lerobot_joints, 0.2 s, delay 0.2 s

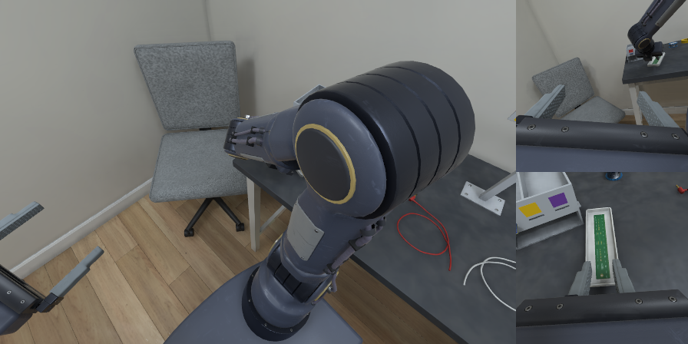R joints 89 -21 76 131 -54 67 124, 240 -414 845, -23 -73 -65, -95 30 0, 31. L joints -14 -10 -22 133 74 64 33, 336 81 971, 33 -94 -8, -88 -28 -37, 110. Torso joints 301. Camera 26 -50 1307, 45 -41 -79, -68 -74 0
{"right_j1.pos": 88.7, "right_j2.pos": -21.4, "right_j3.pos": 75.6, "right_j4.pos": 130.7, "right_j5.pos": -53.8, "right_j6.pos": 67.3, "right_j7.pos": 124.0, "right_grip.pos": 28, "left_j1.pos": -14.2, "left_j2.pos": -10.0, "left_j3.pos": -21.9, "left_j4.pos": 133.3, "left_j5.pos": 73.8, "left_j6.pos": 64.2, "left_j7.pos": 33.1, "left_grip.pos": 100, "t1.pos": 301.0}

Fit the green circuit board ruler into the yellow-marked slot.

{"right_j1.pos": 97.3, "right_j2.pos": -20.5, "right_j3.pos": 84.4, "right_j4.pos": 132.6, "right_j5.pos": -55.8, "right_j6.pos": 65.2, "right_j7.pos": 128.9, "right_grip.pos": 28, "left_j1.pos": -14.2, "left_j2.pos": -10.0, "left_j3.pos": -21.9, "left_j4.pos": 133.3, "left_j5.pos": 73.8, "left_j6.pos": 64.3, "left_j7.pos": 33.0, "left_grip.pos": 100, "t1.pos": 301.0}
